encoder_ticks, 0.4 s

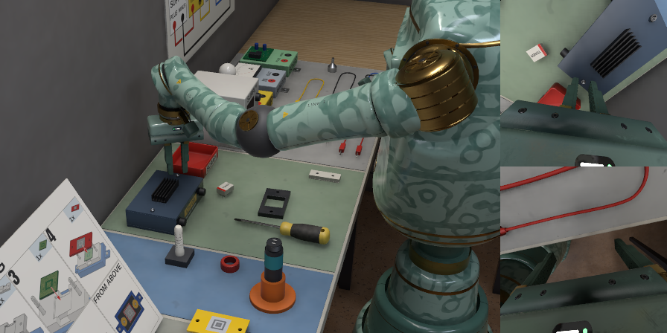R joints -28 -6 35 139 145 135 101, 148 -368 -8, 0 0 -100, 0 -100 0, 110. L joints 67 -3 -56 48 83 -114 -162, 570 29 67, 0 1 -100, 87 50 1, 20. Torso joints 359. Base. Camera 56 1288 900, 23 -82 -52, -96 -27 1
1726,1980,2448,3627,3695,3588,3198,110,2811,2011,1406,2589,2990,753,209,20,359,0,0,2048

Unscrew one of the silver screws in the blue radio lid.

1726,1980,2448,3627,3695,3588,3198,110,2805,2009,1402,2578,2977,773,194,20,359,0,0,2048
